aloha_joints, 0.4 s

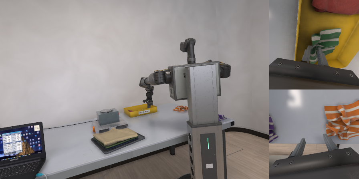R joints 100 13 -125 85 -58 12 38, 572 -153 117, 0 0 -100, 82 57 0, 62. L joints 83 22 -114 48 -53 -4 53, 725 340 52, 32 12 -94, 87 34 34, 22. Torso joints 762. Base. Camera -1228 448 545, 99 2 -12, 1 -99 -11
[1.448, 0.380, -1.987, 0.845, -0.924, -0.066, 0.925, 0.20, 1.744, 0.223, -2.179, 1.480, -1.017, 0.215, 0.657, 0.56, 0.762, 0.000, 0.000, 0.000]

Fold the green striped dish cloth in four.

[1.518, 0.364, -2.015, 0.826, -1.016, 0.055, 0.927, 0.20, 1.743, 0.223, -2.180, 1.480, -1.016, 0.214, 0.657, 0.56, 0.762, 0.000, 0.000, 0.000]
